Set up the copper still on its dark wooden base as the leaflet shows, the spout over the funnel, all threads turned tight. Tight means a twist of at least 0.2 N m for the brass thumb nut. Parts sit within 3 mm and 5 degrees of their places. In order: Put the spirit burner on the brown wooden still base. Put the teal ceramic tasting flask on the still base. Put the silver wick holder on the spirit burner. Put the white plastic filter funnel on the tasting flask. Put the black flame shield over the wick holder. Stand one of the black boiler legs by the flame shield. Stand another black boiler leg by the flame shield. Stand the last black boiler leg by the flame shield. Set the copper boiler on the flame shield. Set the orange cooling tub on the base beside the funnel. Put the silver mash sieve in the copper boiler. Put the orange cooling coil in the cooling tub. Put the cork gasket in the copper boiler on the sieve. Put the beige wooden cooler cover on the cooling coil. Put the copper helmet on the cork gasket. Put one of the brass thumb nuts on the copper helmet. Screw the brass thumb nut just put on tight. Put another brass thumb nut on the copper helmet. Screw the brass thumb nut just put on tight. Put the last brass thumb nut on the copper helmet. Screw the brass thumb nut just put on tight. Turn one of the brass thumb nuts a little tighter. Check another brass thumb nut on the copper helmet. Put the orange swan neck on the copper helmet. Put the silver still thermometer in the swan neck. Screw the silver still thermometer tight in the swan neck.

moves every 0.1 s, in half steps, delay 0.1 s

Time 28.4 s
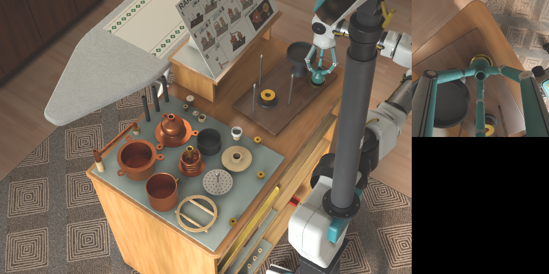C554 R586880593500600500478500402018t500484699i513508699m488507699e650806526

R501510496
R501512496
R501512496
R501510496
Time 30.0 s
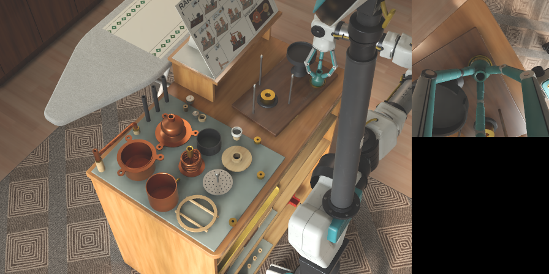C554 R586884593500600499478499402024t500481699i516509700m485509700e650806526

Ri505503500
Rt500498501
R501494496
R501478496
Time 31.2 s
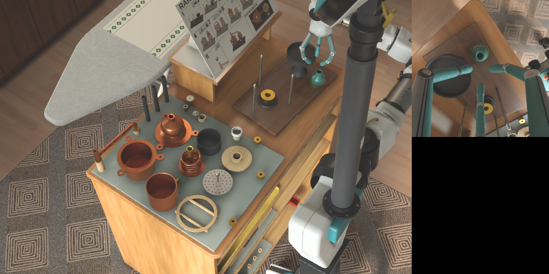C554 R576861590501600499472499404036t500476700i521513700m479512700e643806532

R363450459499524496500
R361454459499524496500
R359458456499524496500e391504559
R359462456499526496500e388498552
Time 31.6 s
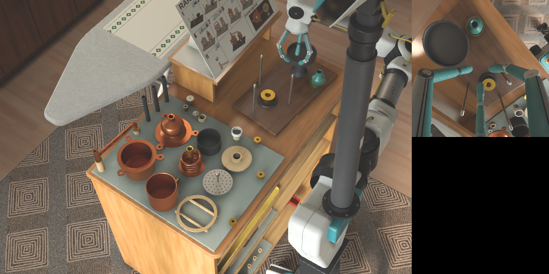C554 R552852583503600498459500409036t500476700i521513700m479512700e627808542

R357466456501526496500
R357470456501526496500
R355478456501524496500e377482534
R355484456501524496500e384466525
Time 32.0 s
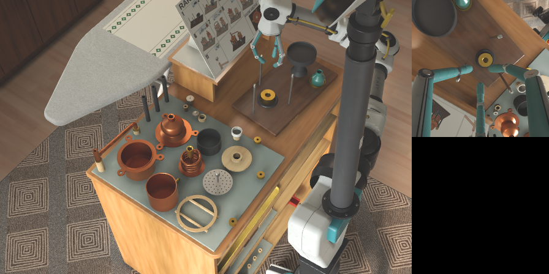C554 R533848578505600498448501415036t500476700i521513700m479512700e607807549

R355490456501524496500e384448517
R356496454500526498500e383444511
R355500456500526498500e384446503
R357506456502526498500
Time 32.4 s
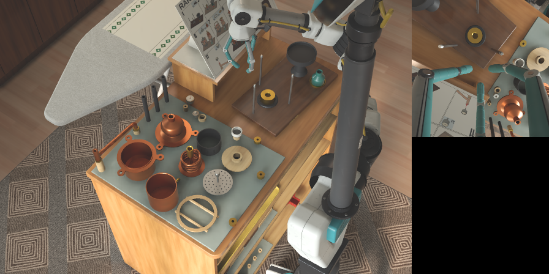C554 R510848571507600497437502422036t500476700i521513700m479512700e588799551

R357510458503524496500
R359518456503524496500
R361530457501524496500
R375554461500522498500e386512479
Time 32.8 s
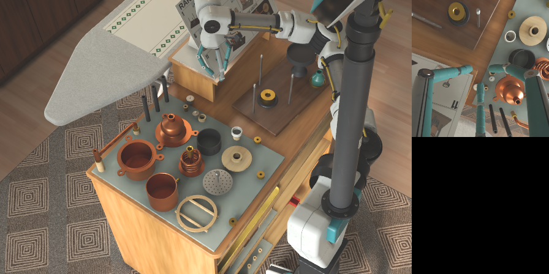C554 R488850565509599496427504432036t500476700i521513700m479512700e567796549

R396582466502518498500
R427610476502512500500
R458628485
R481634493
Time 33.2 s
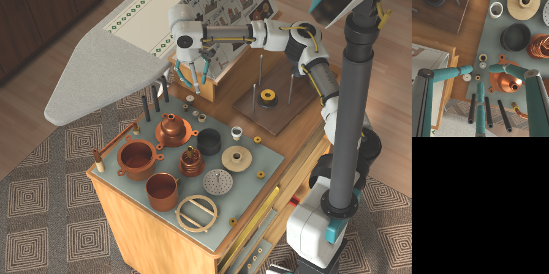C554 R472863560511599495421506439036t500476700i521513700m479512700e555801547

R495626495e495556503
R499602496
R501574496
R502544498
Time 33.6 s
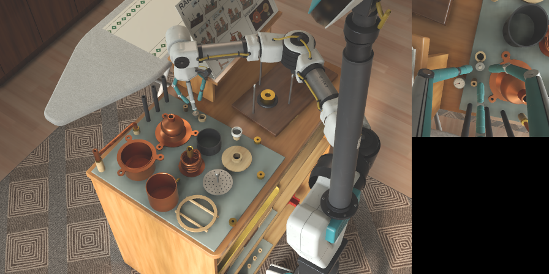C554 R471882559510599495421506439036t500476700i521513700m479512700e554809547

hold
hold
R501500496
hold
